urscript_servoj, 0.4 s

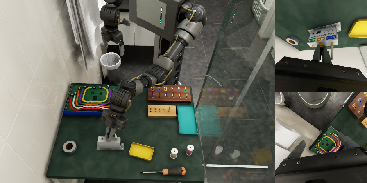R joints 142 -8 -129 101 -34 42 -158, 456 12 236, 0 0 -100, 0 100 0, 110. L joints 57 1 -2 60 22 -85 -14, 796 305 92, 52 7 -85, -13 99 0, 8. Torso joints 657. Camera 1111 763 1077, -47 -42 -77, -66 75 0
servoj([2.4734, -0.1328, -2.2491, 1.7618, -0.6008, 0.7407, -2.7580]) # right
rq_move(0) # right
servoj([0.9887, 0.0217, -0.0360, 1.0468, 0.3768, -1.4849, -0.2401]) # left
rq_move(236) # left
set_torso([0.657])

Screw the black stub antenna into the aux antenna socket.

servoj([2.4738, -0.1321, -2.2490, 1.7627, -0.6009, 0.7407, -2.7579]) # right
servoj([0.9971, 0.0298, -0.1012, 1.0288, 0.4354, -1.4814, -0.1738]) # left
rq_move(201) # left
